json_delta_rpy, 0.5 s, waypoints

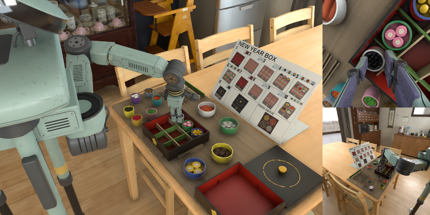R 602 198 779, 14 20 -97, -57 -78 -24, 32. Base. Camera 241 -670 1523, 25 76 -60, 94 -34 -3

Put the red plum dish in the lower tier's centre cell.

{"arm": {"position": {"x": -3.8, "y": 2.6, "z": 30.6}, "rotation": {"roll": -0.4, "pitch": -0.2, "yaw": 1.0}, "grip": 0.51}, "base": {"forward": -0.1, "left": 0.0, "turn_left": 0.0}}
